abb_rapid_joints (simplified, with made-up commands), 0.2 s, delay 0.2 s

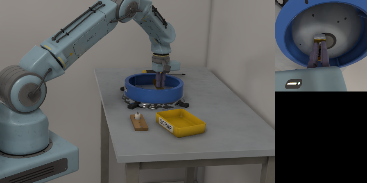R joints 3 53 20 73 -38 68 -71, 684 81 66, -1 -1 -100, -95 30 1, 7. Torso joints 459. Camera -506 -1114 609, 63 70 -32, 75 -66 3
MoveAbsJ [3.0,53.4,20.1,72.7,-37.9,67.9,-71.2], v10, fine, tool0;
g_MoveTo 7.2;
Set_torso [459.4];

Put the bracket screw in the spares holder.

MoveAbsJ [7.9,55.1,29.3,72.7,-47.0,70.4,-116.4], v200, fine, tool0;
g_MoveTo 0.2;
